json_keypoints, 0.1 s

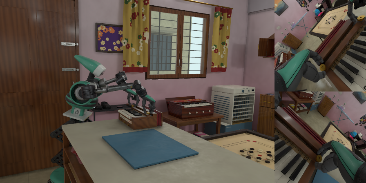R 615 -403 118, -1 -1 -100, 81 59 -2, 27, tips 16 26 125, 24 68 126, 6 68 126, -10 41 65, -21 39 59. L 492 -161 122, 1 -1 -100, -99 -12 -1, 29, tips 14 -25 124, 24 -68 125, 6 -69 125, -10 -41 64, -22 -39 58. Base. Camera 622 -1916 466, -6 99 -13, 100 6 2
{"right": {"points": [616.5, -401.9, 238.3, 595.9, -417.1, 118.7, 634.1, -389.4, 117.9], "thumb": [15.5, 25.8, 125.0], "index": [23.7, 68.2, 125.7], "middle": [6.2, 67.7, 125.9], "ring": [-9.8, 40.5, 65.1], "little": [-21.5, 39.2, 59.0]}, "left": {"points": [490.1, -159.7, 242.2, 467.8, -163.9, 121.9, 515.9, -158.0, 122.5], "thumb": [14.5, -24.9, 124.2], "index": [24.1, -67.8, 125.5], "middle": [6.1, -69.0, 125.2], "ring": [-10.1, -40.7, 63.6], "little": [-21.7, -39.2, 58.4]}, "base": [0.0, 0.0, 0.000]}

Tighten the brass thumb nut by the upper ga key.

{"right": {"points": [616.1, -402.5, 237.5, 606.9, -419.0, 117.7, 623.8, -387.6, 117.3], "thumb": [15.4, 32.1, 124.5], "index": [23.8, 62.0, 125.2], "middle": [6.6, 61.2, 125.5], "ring": [-9.8, 40.7, 65.1], "little": [-21.3, 39.4, 59.0]}, "left": {"points": [489.5, -160.5, 241.3, 473.5, -171.5, 121.2, 507.6, -151.0, 121.4], "thumb": [15.4, -27.6, 124.2], "index": [24.1, -62.0, 125.5], "middle": [6.4, -64.2, 125.2], "ring": [-9.7, -40.3, 66.5], "little": [-21.4, -38.8, 60.1]}, "base": [0.0, -0.1, 0.000]}
